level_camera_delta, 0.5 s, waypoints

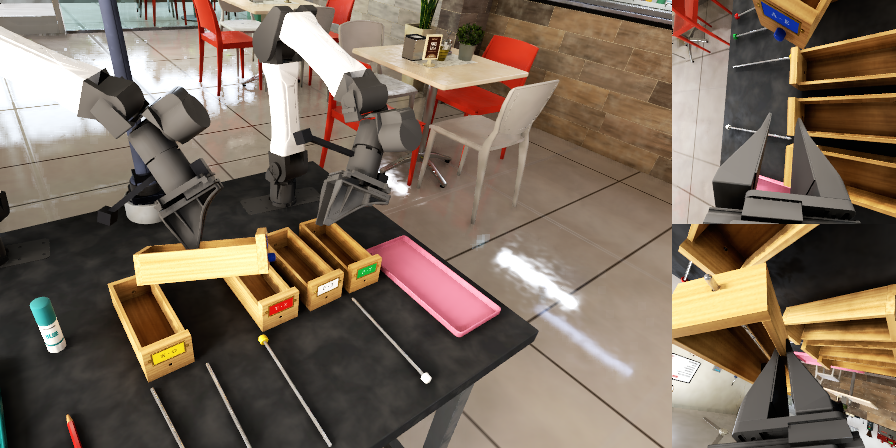R -193 453 567, 59 74 -33, -8 45 89, 6. L 17 423 635, -21 72 -66, -39 56 74, 28. Camera 1402, 5 56 83, 100 -9 0

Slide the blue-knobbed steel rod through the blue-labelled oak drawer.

R507503511516536497494 L500500500
